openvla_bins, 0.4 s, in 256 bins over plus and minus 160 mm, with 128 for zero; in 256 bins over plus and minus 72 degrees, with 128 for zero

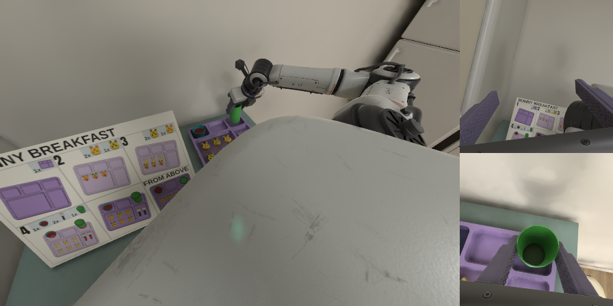R 23 -204 709, -28 14 95, 88 -36 31, 58. L -209 349 -158, -42 -83 38, 88 -48 -8, 128. Base. Head -58 50. Camera 1351, 0 -64 -77

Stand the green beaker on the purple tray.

128 138 140 128 128 128 145 128 128 128 128 128 128 255 128 128 128 128 128
